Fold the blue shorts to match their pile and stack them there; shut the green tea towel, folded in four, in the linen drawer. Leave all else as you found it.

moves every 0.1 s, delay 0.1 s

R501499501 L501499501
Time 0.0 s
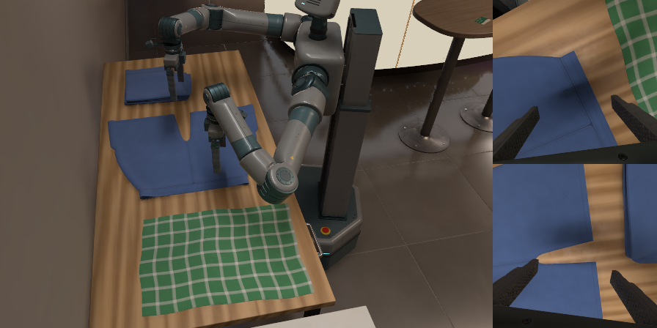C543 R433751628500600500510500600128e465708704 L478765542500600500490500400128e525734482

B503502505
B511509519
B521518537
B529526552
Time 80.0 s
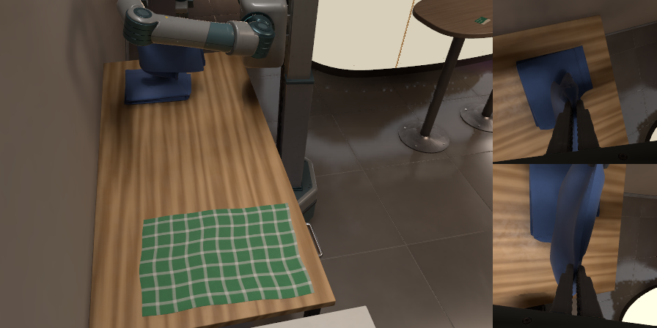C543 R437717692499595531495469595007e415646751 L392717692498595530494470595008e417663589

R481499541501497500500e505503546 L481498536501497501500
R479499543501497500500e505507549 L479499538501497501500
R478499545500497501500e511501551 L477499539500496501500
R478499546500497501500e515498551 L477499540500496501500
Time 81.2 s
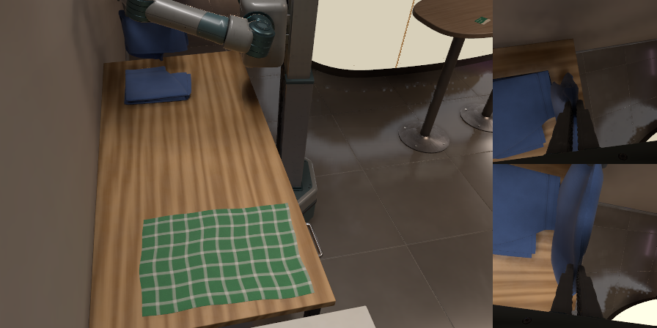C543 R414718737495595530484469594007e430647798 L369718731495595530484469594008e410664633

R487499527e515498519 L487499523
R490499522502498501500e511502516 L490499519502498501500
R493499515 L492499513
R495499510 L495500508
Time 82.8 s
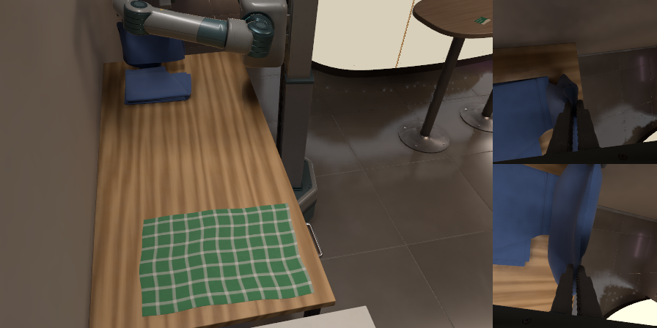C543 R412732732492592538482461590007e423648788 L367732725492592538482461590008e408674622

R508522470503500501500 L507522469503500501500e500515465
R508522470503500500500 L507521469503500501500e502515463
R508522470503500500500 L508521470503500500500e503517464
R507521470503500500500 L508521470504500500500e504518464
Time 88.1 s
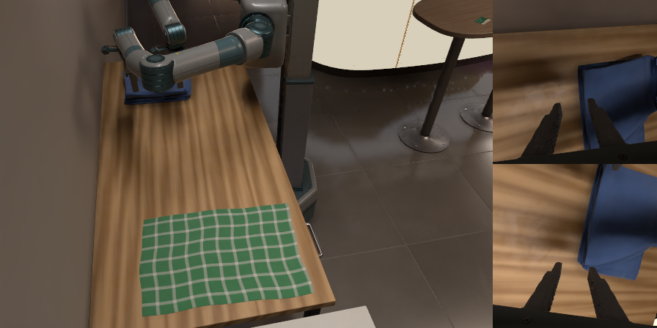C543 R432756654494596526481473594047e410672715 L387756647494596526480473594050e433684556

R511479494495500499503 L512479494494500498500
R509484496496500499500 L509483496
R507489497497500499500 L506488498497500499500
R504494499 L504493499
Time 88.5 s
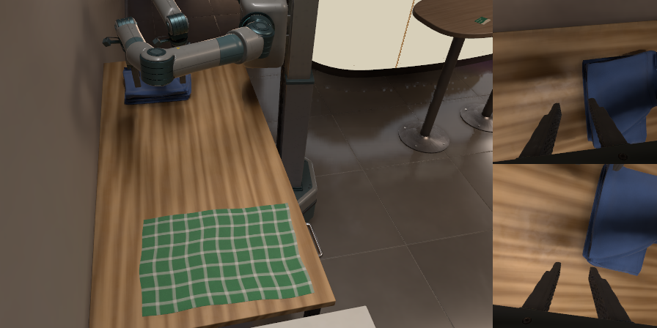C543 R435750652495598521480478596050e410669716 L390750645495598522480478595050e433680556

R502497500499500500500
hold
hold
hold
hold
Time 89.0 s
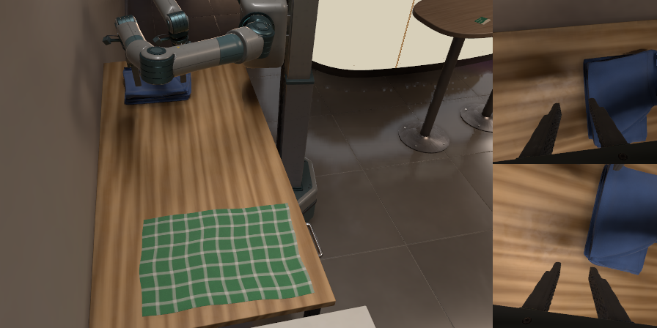C543 R436749652496598520480479596050e410668717 L391750645496598520480479596050e433679556

B500501500
B498505501
B496510501
B495516502
B493522503
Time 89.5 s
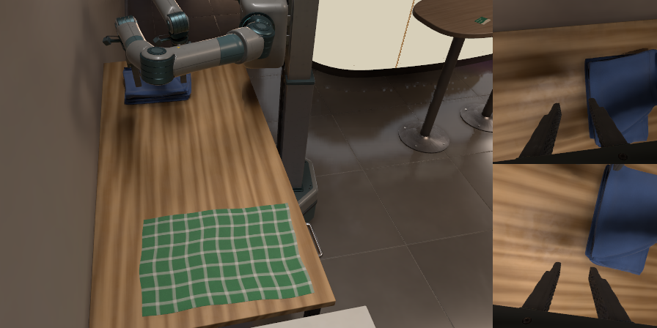C543 R436750650496598520480479596050e411668714 L391750643496598520480479596050e434679554

B491528504
B489533504
B488537505
B486542506
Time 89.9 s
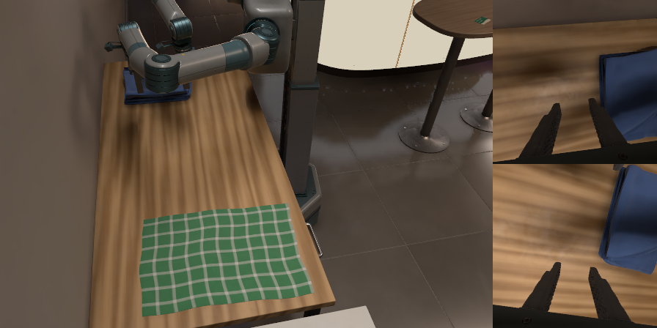C543 R441749638495598520479479596050e415668702 L396750630496598520479479596050e440679542

B485546507
B483551507
B482555508
B481558508
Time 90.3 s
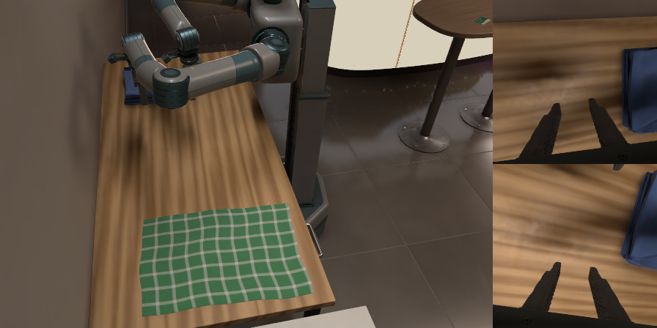C543 R450749614495598520477479595050e424668674 L405750605495598520477479595050e452679515

B480561509
B479564509
B478566509
B477568509
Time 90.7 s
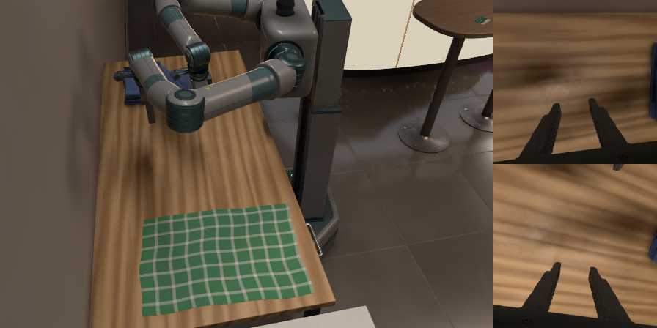C543 R459749589495598520475479594050e431668652 L415750580495598520475479594050e463679494

B477570510
B477571510
B476571510
B476572510
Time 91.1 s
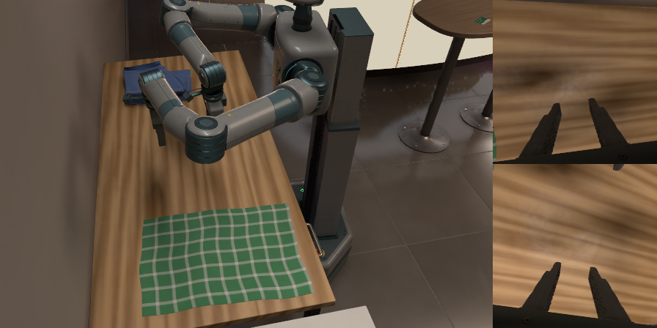C543 R473749558494598520472479594050e442668621 L429749547494598520472479594050e479679463

B476571510
B477570510
B477569510
B478568509
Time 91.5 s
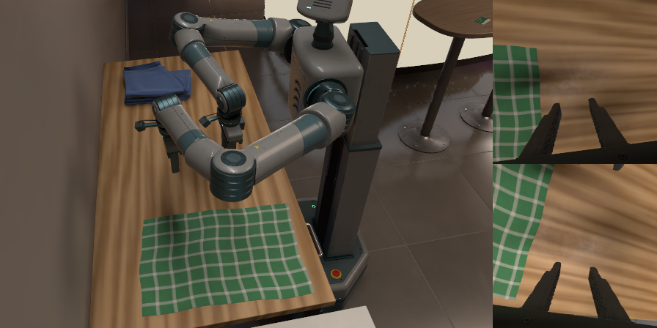C543 R488749527493598520469479593050e455668588 L444750514494598520469479593050e496679432

B478566509
B479563509
B480560508
B481557508
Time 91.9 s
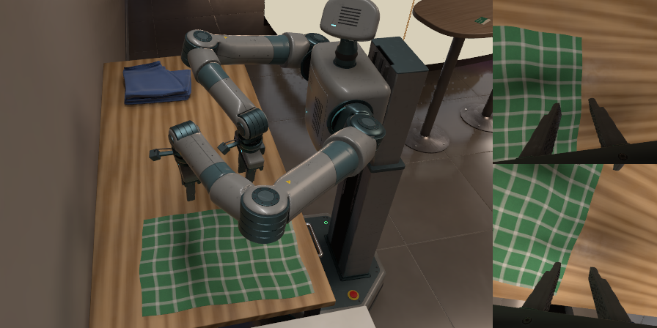C543 R502750498493598520467479592050e468668559 L459750484493598520467479592050e513679403

B482553507
B484549507
R501499502 B485545506
B487541506
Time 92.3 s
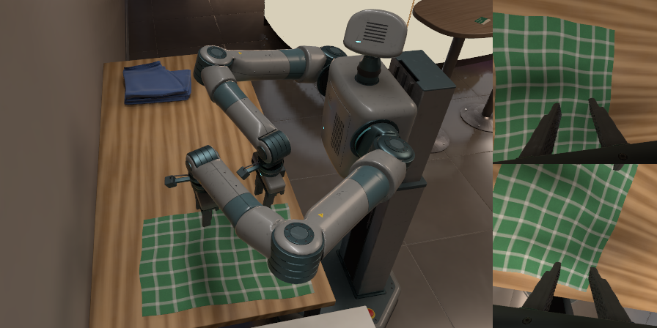C543 R515749475492598520465479591050e479668535 L471750460493598520465479591050e527679380

B488536505
B490531504
B492525503
B494520503
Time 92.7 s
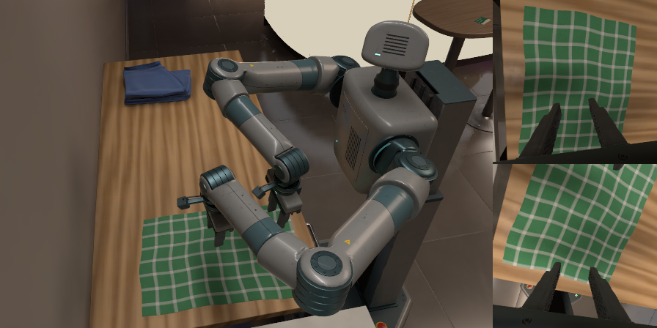C543 R523749459492598519463479591050e487668518 L480750444492598520463479591050e538679365

B495514502
B497509501
hold
hold
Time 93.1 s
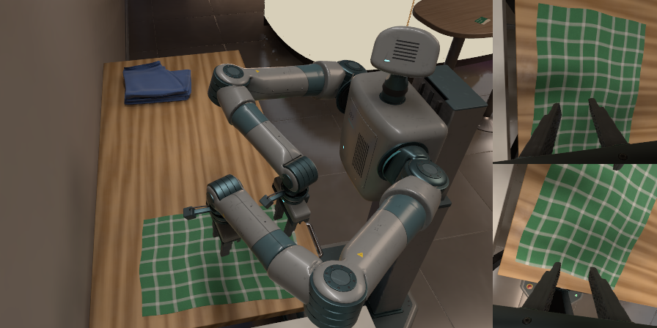C543 R527749452492598519463479590050e490668512 L484750437492598519463479590050e542679358

hold
hold
hold
R501499501
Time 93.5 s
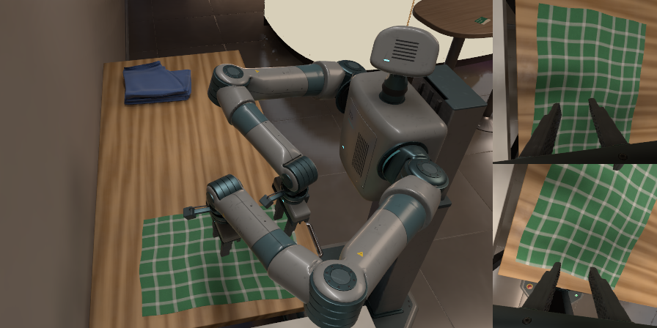C543 R527749453492598519463479591050e490668511 L484750437492598519463479590050e542679358

R499500503500501500500 L500499501500499500500
R496500506499503500500 L499500501
R491501510498505500500 L497502500500497499500
R487502514498507501500 L495503499499496499500
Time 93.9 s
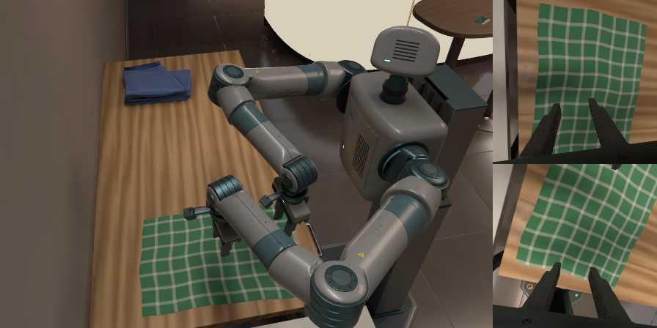C543 R527750453492598519464479591050e490668512 L484750437492598519462479590050e542679358

R482503518498510501500 L493504498499494498500
R478504522497512501500 L490505497499492498500
R474505525497514501500 L489506495499490498500
R470505527496515501500 L487507494499489498500
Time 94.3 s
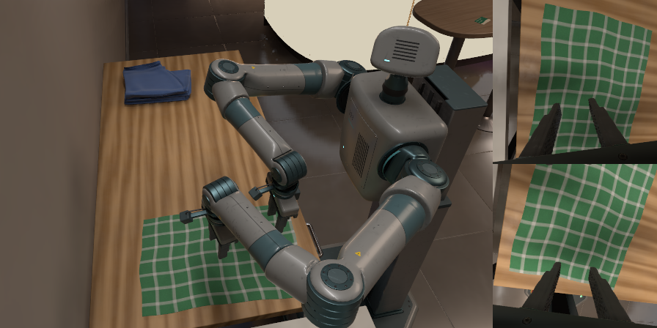C543 R521751458493598517474482595050e486669520 L481751436493598518456481588050e541680359

R468506528496517501500 L486508494499488498500
R466506528496518501497 L484509493499487497500
R465507528497519501500 L483510493499486497500
R465507528497519501500 L482511492498485497500
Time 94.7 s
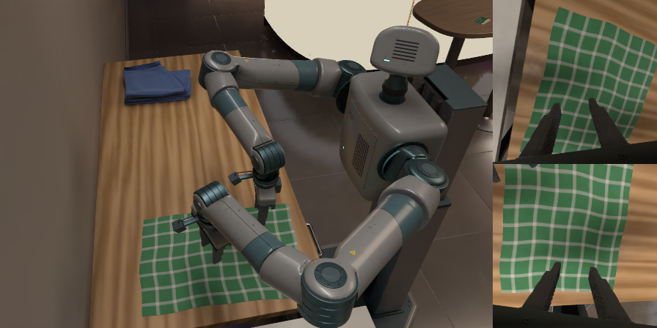C543 R510753467495599514493486599048e481671535 L476754433494598516444483581050e538681361

R465507526497519501500e493505541 L481512492498484497500
R465507524497519501500 L480512491498484498500e488502511
R465507521497519501500 L479511491498483498500
R467508518497518501500 L479511490498482498500
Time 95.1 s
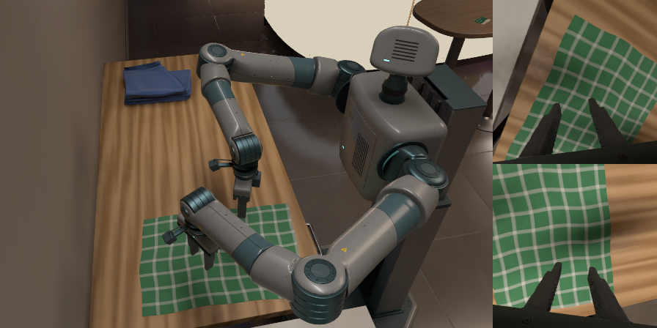C543 R496756477498599511519490598047e478673552 L469759430495599513427487568050e534682364

R467508515497518501500 L478512491498482497500
R466509513498518501500 L478513491498482497497
R463510511498519502500 L478513490498482497500
R461511509498520502500 L478513490498482498500
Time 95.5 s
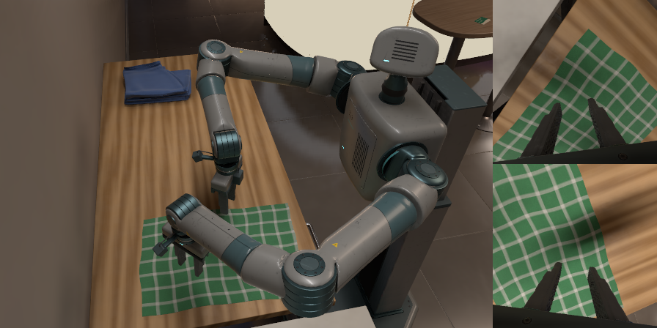C543 R486759482499600508537493592047e478675559 L462763427496599511415491553047e531684368

R458512508497521502500 L478513490498482498500
R456513508497522501500 L478513490497482498500
R453515508498523501500e498513505 L479513490497482498500
R452516508498524501500e498513501 L479513491497483499500
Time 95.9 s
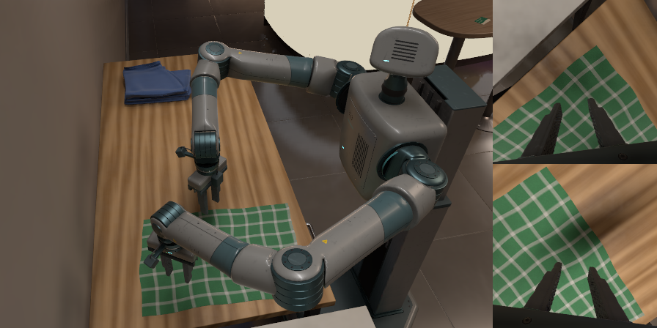C543 R471763484499600506559496581047e477680564 L454768423498600508406495533047e526687372

R452516506498524502500 L480512491498483499500
R453515505498523502500 L481511491498484499500
R454515505498523502500 L482510491498485499500
R455515504498522501500 L483509493497486499500
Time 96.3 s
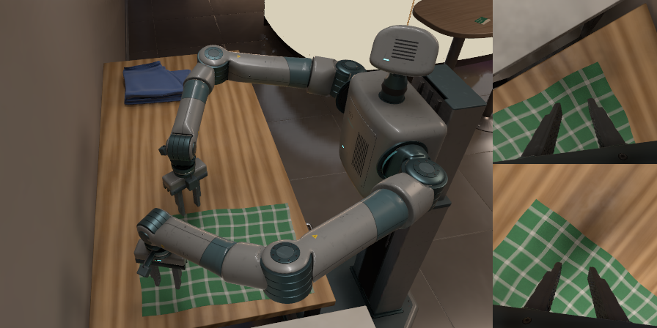C543 R454769487500600504580498561047e477684565 L446773420499600505401498513047e522689378

R457514504498521501500 L485509493497487500500
R459513503498520501500 L486508494498488500500
R463511503498518501500 L488507494498489500500e490506516
R468511502499516501500 L489506495499490500500e488505517
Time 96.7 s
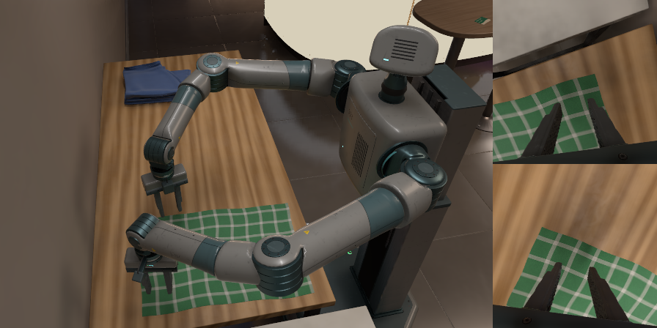C543 R439774488501600502592499538047e476689562 L440776417499600502400500497047e518692383

R473509501499513501500 L491505496498492500500
R477507501499511501500 L493503497499493500500
R484506501499508501500 L496503498499495500500
R489503501500506501500 L497501498
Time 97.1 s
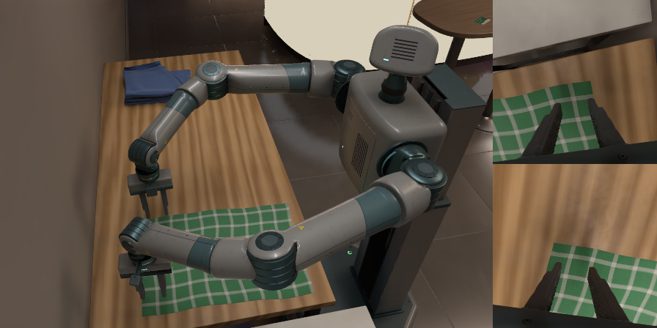C543 R428778488501600500598499522047e476693557 L437779416500600501401500487047e516692387

hold
R499499500500501501500
hold
hold
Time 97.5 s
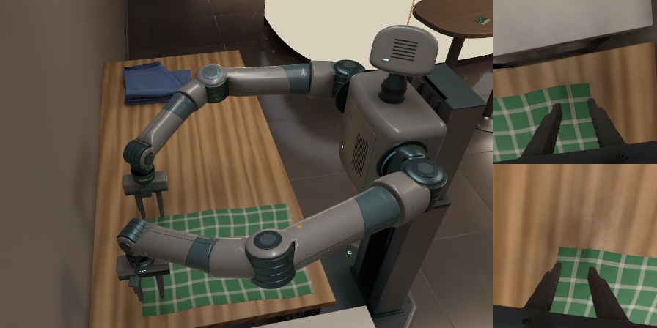C543 R425779488500600500599499516047e476694555 L436779415500600500401500484047e515693388

hold
hold
hold
R501499500 L502499500
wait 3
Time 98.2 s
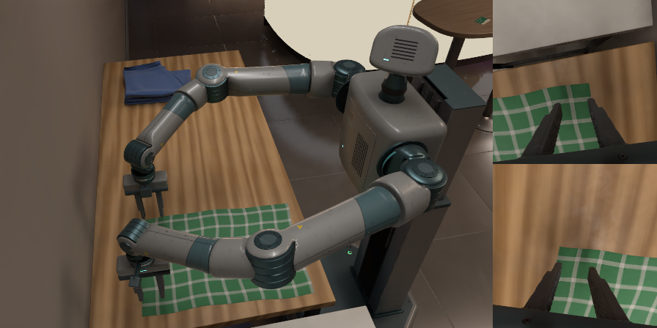C543 R425779488500600500599500517047e476694555 L436779415500600500401500484047e515693387

R501501500 L501501500
R500505500 L501504500
R500510500 L500510499
R499514500 L500514499
R499517500 L500517498
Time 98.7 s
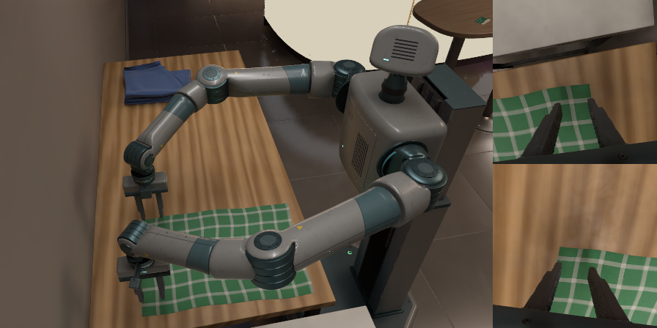C543 R425781488500600500599500516047e476695555 L436781415500600500401500484047e515694388

R499518501 L501518499
R499517501 L501517499
R500515501 L501514499
R500512501 L501511500
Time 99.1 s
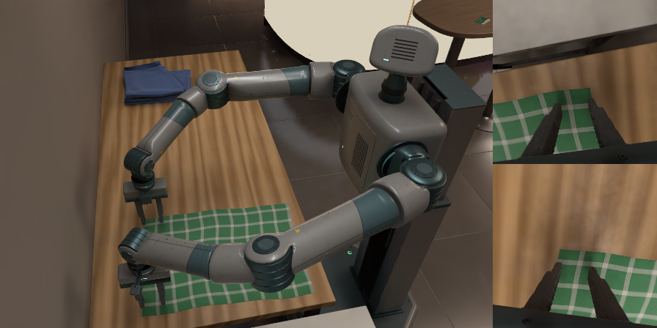C543 R424787488500600500599500517047e476699553 L435787414500600500401500484047e515698388

R500509501 L501509500
R501507501 L501507501
R502506500 L501506501
R502505500 L501504501
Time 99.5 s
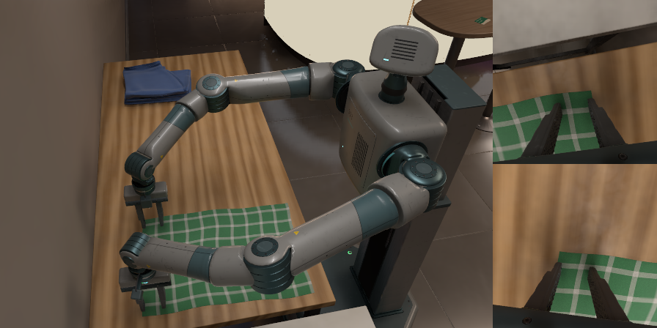C543 R424791488500600500599500517047e477702552 L435791414500600500401500484047e514701389

R501503500500500500497 L501503500500500500497
hold
hold
hold
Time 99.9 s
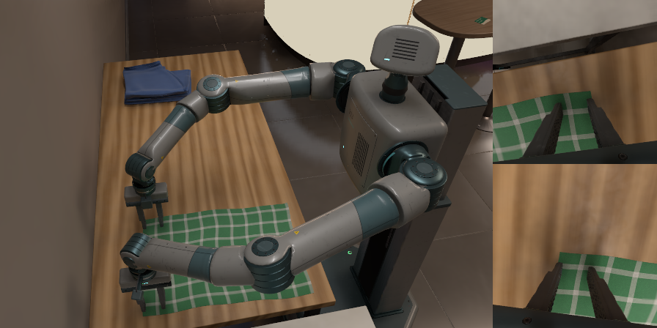C543 R424792488500600500599500516044e477702552 L435792414500600500401500484044e514701390

hold
R502503501
L502503501
hold
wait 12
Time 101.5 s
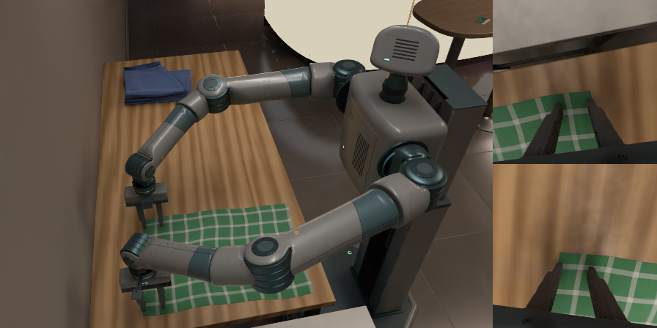C543 R424792488500600500599500516044e477702552 L435792414500600500401500484044e514701390

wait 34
R502503500500500500495 L502503500500500500496
R503503501
R503503501500500500495 L503503501500499500494
R504503501 L504503501
R504503501500500499493 L505503501500500500494
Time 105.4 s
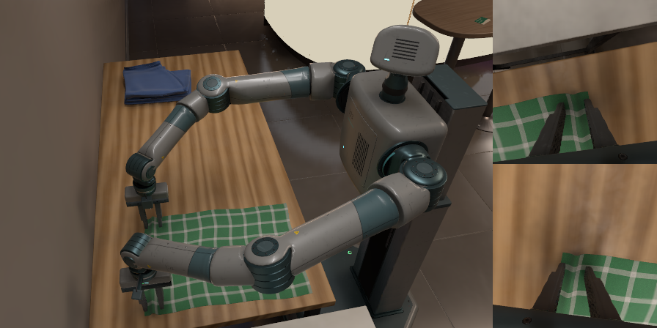C543 R424792488499600500599501516034e477702552 L435792414500600500401500484034e514701389

R506503502 L506503501
R506503502500500499493 L506503501500500500493
R507503502 L506503501
R506503502500500500494 L506503501500500499493
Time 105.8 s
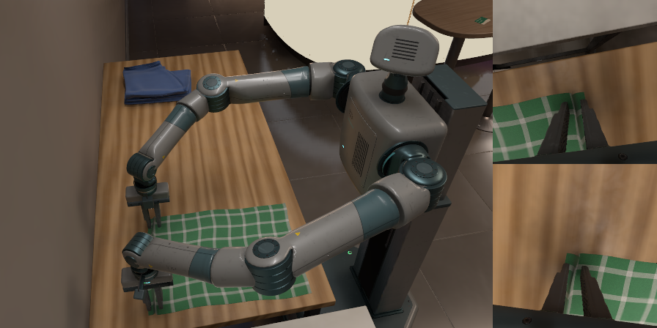C543 R425792488500600500599500516020e476702553 L437792414499600500401499484021e515701388

R506503502 L507503501
R506503502500500500494 L507503501500500499495
R506503502 L507503501e499500501
R506503502500500499497 L506503501500500500497
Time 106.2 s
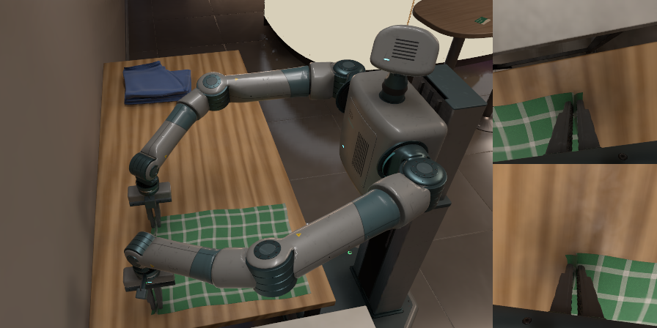C543 R426792488499600500599501517008e476702555 L438792414500600500401500484008e516700387

R506503502 L506503501
R506503502 L506503501
L506503500
R505503502 L505503500
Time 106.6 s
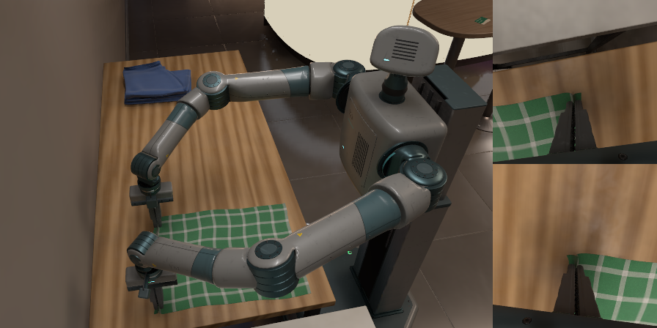C543 R428792489500600500599500516003e476702556 L439792415499600500401499484003e516699386

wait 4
L503503500
hold
hold
hold
